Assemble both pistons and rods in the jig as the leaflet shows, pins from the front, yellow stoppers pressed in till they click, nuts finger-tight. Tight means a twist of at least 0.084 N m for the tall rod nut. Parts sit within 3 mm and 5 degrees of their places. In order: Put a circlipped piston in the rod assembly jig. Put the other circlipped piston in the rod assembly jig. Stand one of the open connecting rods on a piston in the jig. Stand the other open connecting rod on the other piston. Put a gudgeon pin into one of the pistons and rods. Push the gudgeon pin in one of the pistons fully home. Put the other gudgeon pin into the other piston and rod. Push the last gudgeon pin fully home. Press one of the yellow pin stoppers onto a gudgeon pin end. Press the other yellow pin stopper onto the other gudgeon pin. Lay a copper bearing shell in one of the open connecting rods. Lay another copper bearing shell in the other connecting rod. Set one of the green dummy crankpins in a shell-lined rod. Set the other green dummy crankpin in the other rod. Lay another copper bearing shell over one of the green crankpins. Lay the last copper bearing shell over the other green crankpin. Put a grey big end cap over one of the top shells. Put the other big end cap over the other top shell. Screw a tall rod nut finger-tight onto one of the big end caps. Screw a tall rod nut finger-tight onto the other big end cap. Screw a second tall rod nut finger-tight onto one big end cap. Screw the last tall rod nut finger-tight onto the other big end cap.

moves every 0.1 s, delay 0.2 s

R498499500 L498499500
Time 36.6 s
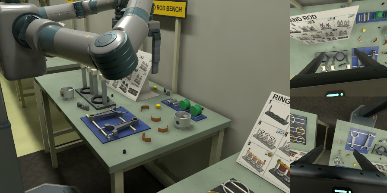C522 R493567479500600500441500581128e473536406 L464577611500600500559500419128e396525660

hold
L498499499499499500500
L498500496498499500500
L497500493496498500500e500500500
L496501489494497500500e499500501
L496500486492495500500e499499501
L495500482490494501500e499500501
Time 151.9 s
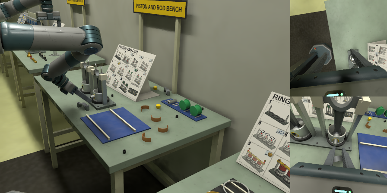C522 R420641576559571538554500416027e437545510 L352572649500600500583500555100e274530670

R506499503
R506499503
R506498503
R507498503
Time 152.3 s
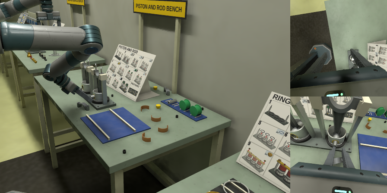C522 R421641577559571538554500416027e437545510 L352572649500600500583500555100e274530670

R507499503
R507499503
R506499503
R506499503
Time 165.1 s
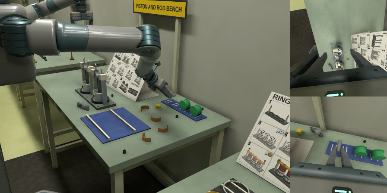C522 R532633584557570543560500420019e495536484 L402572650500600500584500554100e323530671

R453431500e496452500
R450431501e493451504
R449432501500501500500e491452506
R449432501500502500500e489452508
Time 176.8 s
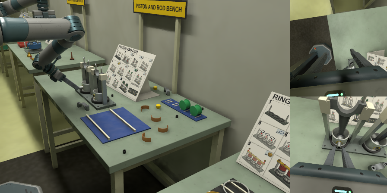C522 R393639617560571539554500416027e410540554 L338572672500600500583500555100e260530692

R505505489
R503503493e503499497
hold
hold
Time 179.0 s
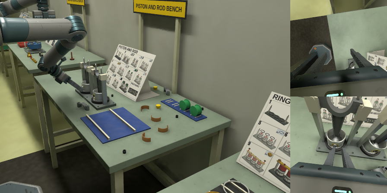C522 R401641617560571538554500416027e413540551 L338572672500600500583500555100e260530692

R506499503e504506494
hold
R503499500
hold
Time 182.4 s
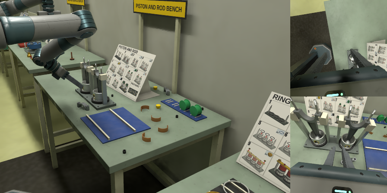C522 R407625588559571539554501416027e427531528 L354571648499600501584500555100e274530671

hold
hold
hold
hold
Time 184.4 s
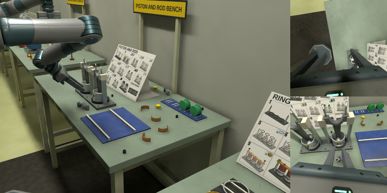C522 R413625575559571539534521409027e438537512 L353572651500600500584500555100e275529671

R551497469529533517500e518519415
R553497478529533518500
R554497485529533518500
R555497492528533518500
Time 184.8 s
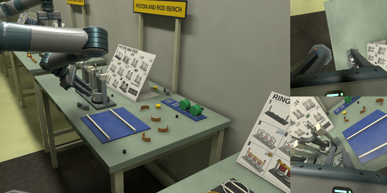C522 R427624562559571539496550414027e447544485 L353572651500600500584500555100e274530671

R554497497528532518500
R554497501528532518500
R553497504529532518500e496518467
R553496505529533518500e496516474
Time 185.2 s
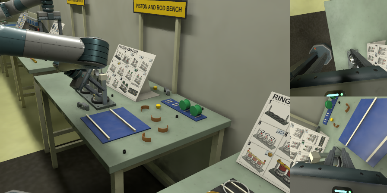C522 R444624559558571539458568439027e449550465 L353572651500600500584500555100e274529671

R553496506529533518500
R554496507528533518500
R555497507528533518500
R556496508528532518500
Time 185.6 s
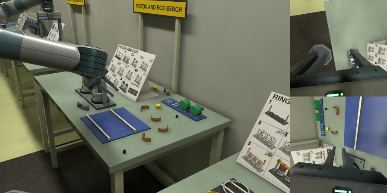C522 R462623562558571540427567486027e447556455 L353572651500600500584500555100e274530671

R557497508529532518500
R559496508529532518500e496516502
R562496508528533519500
R564496509527532518500
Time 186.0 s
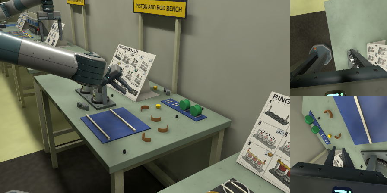C522 R477623564557571540418552525027e446561453 L353572651500600500584500555100e274530671

R565497510526530517500
R562502510523526515500
R558506509520522513500e498511525
R547514507514516509500
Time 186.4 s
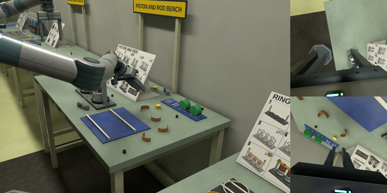C522 R499622568557571541428519566027e445566457 L353572651500600500584500555100e274529671

R535519505510511506500
R521522503
R510520501
R503514500
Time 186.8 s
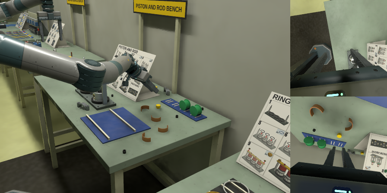C522 R513626570556571542440501580027e444569463 L353572651500600500584500555100e274530671

hold
hold
hold
hold
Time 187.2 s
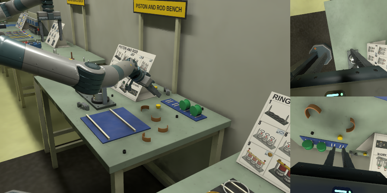C522 R515631571557571542441500580027e443571464 L353572651500600500584500555100e274530671

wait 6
R500498500
hold
hold
hold
hold
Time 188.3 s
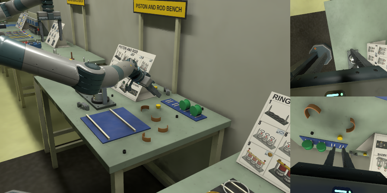C522 R515631571557571542441500580027e443571465 L353572651500600500584500555100e274530671

R500506500500500500519
R501513501
R503523502
R504529503
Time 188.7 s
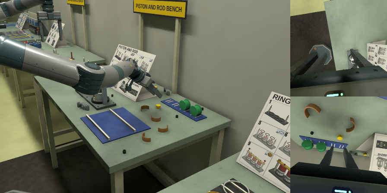C522 R515632571557571542441500581046e443572465 L353572651500600500584500555100e274530671

R505531503
R505529503
R504523503
R503518501
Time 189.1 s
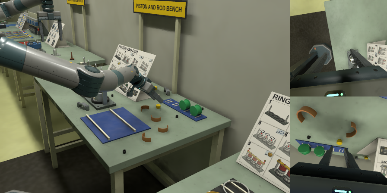C522 R517641573557571542441500580046e441576469 L353572651500600500584500555100e274530671

R501511500
Re499500506
hold
hold
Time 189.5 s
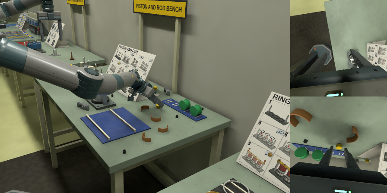C522 R518646573557571542441500580046e440578472 L353572651500600500584500555100e274530671

hold
hold
R500499499500500500460
R500499499500500500460
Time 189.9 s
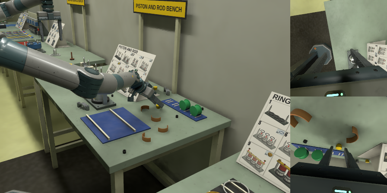C522 R518646573557571542441500580046e440578472 L353572651500600500584500555100e274529671

R499499499500500500472
R499499499
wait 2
R499490498
R497480498
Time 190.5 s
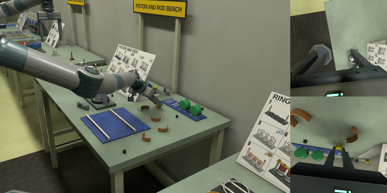C522 R518646574557571542441500580025e440578472 L353572651500600500584500555100e274529671

R490468496498498498500
R479462494495494496500
R461463490489487492500e509480472
R447469486483480488500e508478467
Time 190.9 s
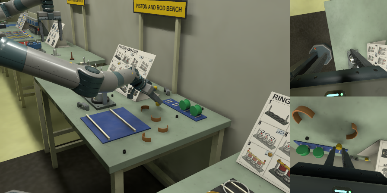C522 R517641573557571542440501580025e441576470 L353572651500600500584500555100e274529671

R437478483477473484500
R433486482474470483500
R435491483472468482500
R437495484472467482500
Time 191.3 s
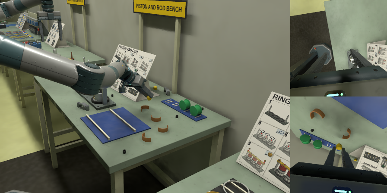C522 R502631569558570542427522564025e444570460 L353572651500600500584500555100e274529671

R441495485472467481500e506478490
R443496485471467481500
R446495485471467481500
R447496486471467481500
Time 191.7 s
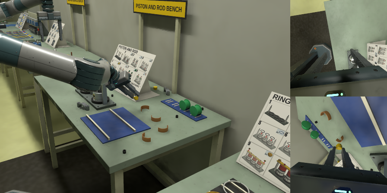C522 R483629564558570541419552527025e445565454 L353572651500600500584500555100e274529671

R448496486471467482500
R449496486471467482500
R449496487471467482500e506476514
R449496487471467481500e506476518
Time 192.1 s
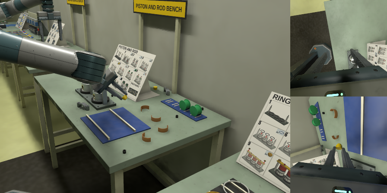C522 R467628560559570540430569482025e447558453 L353572651500600500584500555100e274530671

R449496487471467481500e505476525
R449496488471467481500e505477528
R448497489471467482500e503478536
R446498492471468482500
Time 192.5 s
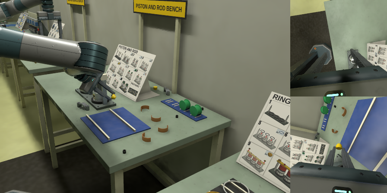C522 R450627556559570540463567436025e449550459 L353572651500600500584500555100e274530671

R445499495471468482500
R443500500471468482500
R443503508471467482500
R443507518471468482500
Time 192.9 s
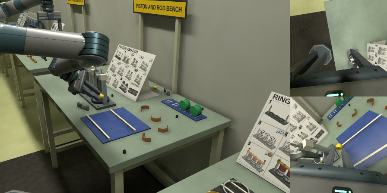C522 R436627554559570539496551414025e449545469 L353572651500600500584500555100e274530671

R451512532472469483500e477489593
R459516544474471484500e470490593
R472520550478476487500e468492581
R483523550483481490500
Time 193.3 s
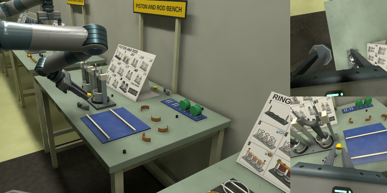C522 R419629560560571538534521408025e445542493 L353572651500600500584500555100e274530671

R495523543490488494500
R504522535
R510518524e494512508
R512514516e500515497
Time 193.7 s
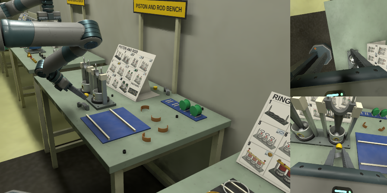C522 R414637576560571537553500415025e435541517 L353572651500600500584500555100e275530671

R509509509
hold
R502501501
hold
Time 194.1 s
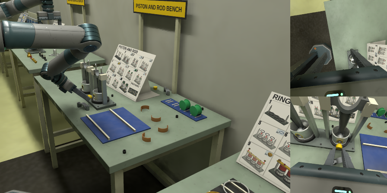C522 R417641581560571538554500416025e435545516 L353572651500600500584500555100e274529671

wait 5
R501499499
R502499500
R504499502
R505499502
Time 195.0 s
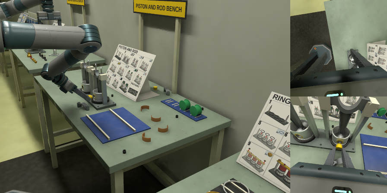C522 R418641581560571538554500416025e435545516 L353572651500600500584500555100e274529671

R505499503
R505499502
R505499502
R505499502
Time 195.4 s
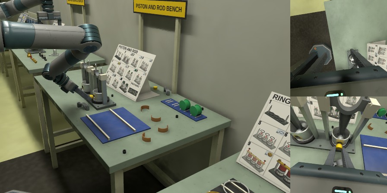C522 R419641582560571538554500416025e435545516 L353572651500600500584500555100e274529671

R506499502
R506499503
R506499503
R506499503
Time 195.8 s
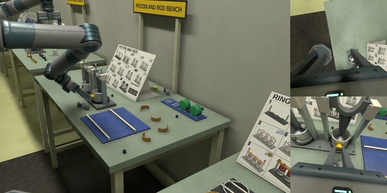C522 R421641583560571538554500416025e436544515 L353572651500600500584500555100e274529671

R504499502
R504499502
hold
hold
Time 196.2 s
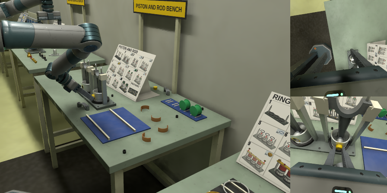C522 R422641583560571538553500416025e436544515 L353572650500600500584500555100e274529671

R502499501500500499521
R499498500
R496494498
R490487493501500501500
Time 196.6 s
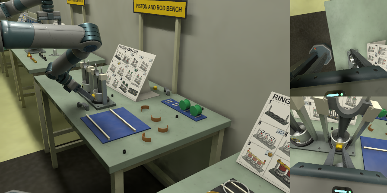C522 R423641584560571538553500415043e436544515 L353572651500600500584500555100e274530671

R487475488502502503500
R486463485504504506500
R489451484507508512500
R494440484511513518500
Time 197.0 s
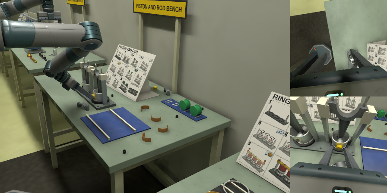C522 R420637582559571538553501415046e436542515 L353572651500600500584500555100e274529671

R500432485513518525500
R504428486514521529500e522458434
R507427487514524532500e519459430
R508428488513525533500e514463432
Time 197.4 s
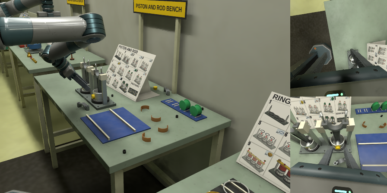C522 R419617577548579538535522409046e443529499 L353572651500600500584500555100e274529671

R508430489512525532500e508466439
R508433490510524530500e505471445
R507437491507522526500e502475456
R506442491505519522500e500479465
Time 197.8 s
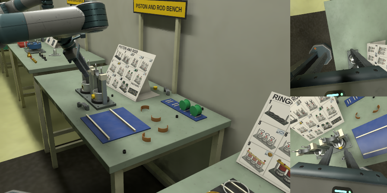C522 R421598574532587538504538408046e447521484 L353572651500600500584500555100e274529671

R505450492503515518500e499483474
R505458493502511514500e498484480
R504467494501508510500
R503474495501506506500
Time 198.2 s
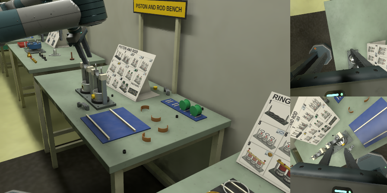C522 R423581572518591537477541412046e447513472 L353572651500600500584500555100e274530671

R502483496
hold
hold
R500499498500500501500
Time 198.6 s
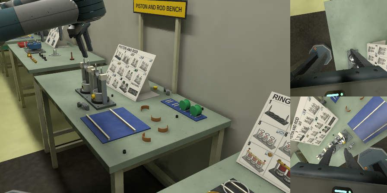C522 R424573571514592537468539414046e447509468 L353572651500600500584500555100e274530671

hold
hold
hold
hold
